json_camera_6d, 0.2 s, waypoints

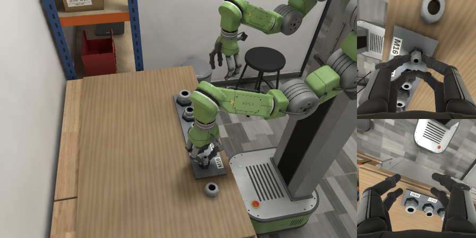R 179 -195 1159, -1 69 72, 56 60 -57, 65, tips 18 -40 147, 18 40 147, -18 40 147, -18 -40 147. L 77 119 960, 0 70 72, -88 34 -33, 15, tips 20 14 145, 18 -17 145, -18 -5 142, -18 5 142. Base. Camera 832, 1 -69 -72
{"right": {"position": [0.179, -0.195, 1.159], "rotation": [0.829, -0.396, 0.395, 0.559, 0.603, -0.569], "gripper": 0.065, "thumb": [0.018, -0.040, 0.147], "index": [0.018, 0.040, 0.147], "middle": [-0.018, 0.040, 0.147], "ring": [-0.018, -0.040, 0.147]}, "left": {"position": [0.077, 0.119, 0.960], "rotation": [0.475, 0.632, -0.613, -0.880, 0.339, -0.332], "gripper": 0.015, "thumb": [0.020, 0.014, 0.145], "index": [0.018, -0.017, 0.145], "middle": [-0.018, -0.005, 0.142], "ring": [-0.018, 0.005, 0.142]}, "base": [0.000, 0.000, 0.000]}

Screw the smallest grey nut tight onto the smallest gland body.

{"right": {"position": [0.179, -0.195, 1.159], "rotation": [0.829, -0.391, 0.400, 0.559, 0.602, -0.570], "gripper": 0.065, "thumb": [0.018, -0.041, 0.147], "index": [0.018, 0.040, 0.147], "middle": [-0.018, 0.041, 0.147], "ring": [-0.018, -0.040, 0.147]}, "left": {"position": [0.079, 0.121, 0.965], "rotation": [0.322, 0.685, -0.653, -0.947, 0.226, -0.230], "gripper": 0.000, "thumb": [0.018, -0.017, 0.127], "index": [0.021, 0.028, 0.115], "middle": [-0.018, 0.026, 0.119], "ring": [-0.018, -0.027, 0.119]}, "base": [0.001, 0.000, 0.000]}
